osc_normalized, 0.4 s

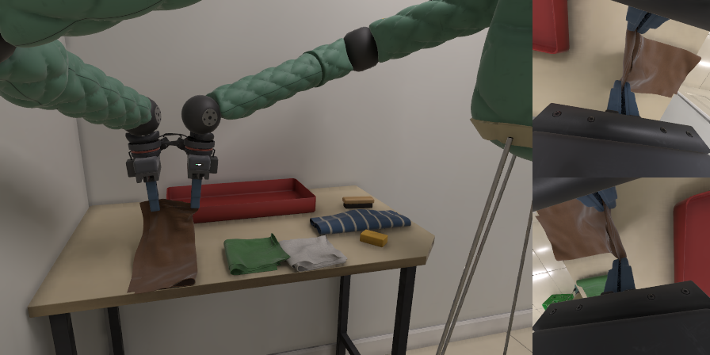R 696 283 113, 5 11 -99, 88 -47 0, 2. L 739 366 114, -3 -6 -100, -88 47 0, 3. Base. Camera -55 697 417, 73 -62 -28, -65 -76 0

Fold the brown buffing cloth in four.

[0.102, -0.044, 0.013, 0.000, 0.000, 0.000, 1.00, 0.102, -0.050, 0.010, 0.000, 0.000, 0.000, 1.00, 0.000, 0.000, 0.000]
